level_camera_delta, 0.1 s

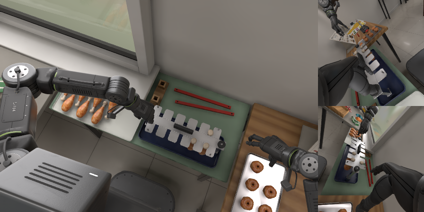R 324 807 137, -1 100 0, -61 0 80, 81, tips 13 -11 103, 20 88 105, 5 90 105, -9 34 55, -18 33 50. L -71 877 277, -7 100 3, -92 -8 38, 18, tips 13 -18 105, 13 -61 106, 5 -37 62, -9 -35 54, -18 -32 49. Base. Camera 1839, -2 93 35, 100 2 0

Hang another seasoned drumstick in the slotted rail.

R500500500500500500500t500500500i501501499m500500500r500500500l501500499 L436513525502500505499t500500500i500500500m500500500r500501501l500499501 B500500500
